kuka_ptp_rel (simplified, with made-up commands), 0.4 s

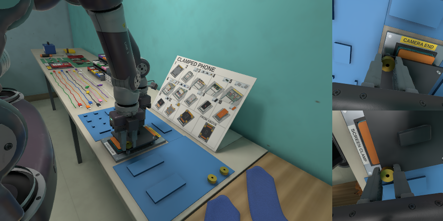R joints -31 21 36 101 0 23 126, 356 -9 46, 0 0 -100, 100 -7 0, 24. L joints -13 31 30 88 0 31 -164, 460 98 45, 0 0 -100, 6 -100 0, 24. Torso joints 677. Base. Camera 137 -439 421, 58 67 -46, 78 -62 8

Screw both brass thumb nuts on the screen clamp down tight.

R: PTP_REL {A1 0.01, A2 0.04, A3 -0.03, A4 -0.04, A5 0.07, A6 0.09, A7 0.37}
R: GRIP(35.1)
L: PTP_REL {A1 0.04, A2 0.00, A3 0.00, A4 0.00, A5 0.10, A6 0.00, A7 -0.48}
L: GRIP(35.1)
